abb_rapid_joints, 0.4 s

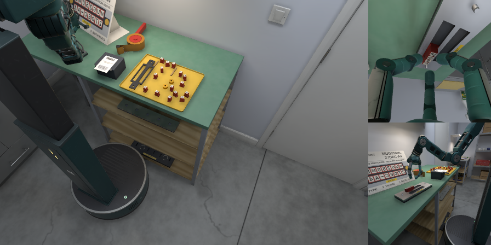R joints -47 28 95 -16 -92 -115, 420 393 996, -9 41 -91, -96 22 19, 29, tips 0 -23 152, 19 11 152, -20 11 152. Torso joints 756. Base. Camera -354 -683 1836, 52 21 -82, 44 -90 5
MoveAbsJ [-47.1,28.1,95.2,-16.5,-92.0,-115.1], vmax, fine, tool0;
g_MoveTo 28.7;
Set_thumb [0.0,-22.6,152.3];
Set_index [19.4,11.2,152.1];
Set_middle [-19.9,11.5,152.3];
Set_torso [756.0];
Set_base [0.0,0.0,0.0];

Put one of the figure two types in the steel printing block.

MoveAbsJ [-38.2,20.5,106.3,-12.5,-101.6,-80.6], vmax, fine, tool0;
g_MoveTo 28.8;
Set_thumb [0.0,-22.3,152.1];
Set_index [19.6,11.6,152.2];
Set_middle [-20.0,11.4,152.3];
